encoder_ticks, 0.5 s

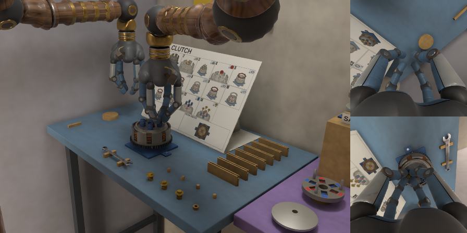R joints -28 58 -69 53 52 -85 -39, 539 366 926, 0 0 -100, -42 91 0, 14, tips 0 -17 179, 17 -1 179, 0 17 179, -17 0 179. L joints 78 55 -82 79 53 -90 -5, 614 642 934, 0 0 -100, -100 6 0, 26, tips 0 23 179, 23 0 179, 0 -23 179, -23 0 179. Torso joints 517. Base. Camera -71 -396 1307, 62 70 -36, 75 -66 1
1735,2705,1263,2654,2642,1079,1607,14,0,-17,179,17,-1,179,0,17,179,-17,0,179,2934,2671,1120,2949,2656,1020,1995,26,0,23,179,23,0,179,0,-23,179,-23,0,179,517,0,0,2048

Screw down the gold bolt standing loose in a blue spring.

1709,2673,1352,2642,2564,1050,2239,11,0,-15,179,15,1,178,-1,15,178,-16,0,179,2934,2671,1120,2949,2657,1020,1994,27,0,22,179,23,0,179,0,-23,179,-23,0,179,516,0,0,2048
